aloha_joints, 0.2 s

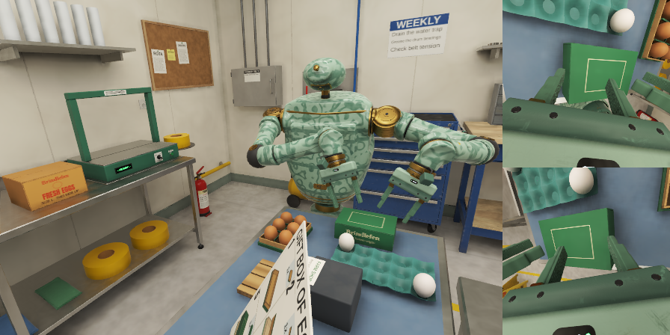R joints 80 -4 -73 93 87 -105 -57, 454 163 107, 28 37 -89, 4 -93 -37, 66. L joints 52 70 -37 116 120 -93 -122, 464 295 103, 20 -41 -89, -17 -91 38, 66. Torso joints 277. Base. Camera 1289 284 501, -83 -46 -31, -47 88 -6
[0.908, 1.229, -0.644, 2.024, 2.092, -1.623, -2.137, 0.60, 1.404, -0.077, -1.275, 1.629, 1.517, -1.832, -0.987, 0.60, 0.277, 0.000, 0.000, 0.000]

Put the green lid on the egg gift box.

[0.898, 1.233, -0.643, 2.032, 2.083, -1.612, -2.134, 0.60, 1.396, -0.071, -1.277, 1.635, 1.512, -1.827, -0.992, 0.60, 0.277, 0.000, 0.000, 0.000]
